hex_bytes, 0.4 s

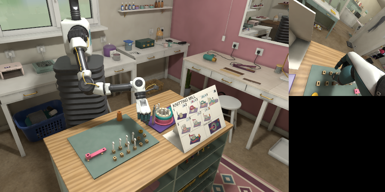R 25 717 931, 1 100 -3, 28 -3 -96, 5, tips 15 32 124, 15 62 126, 7 43 74, -10 41 66, -21 39 60. Base. Camera 1672, 1 51 86, 100 -2 0

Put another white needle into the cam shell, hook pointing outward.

5D89718708287E0D6FF1C800800800800800800800800800800800800800800800800800800
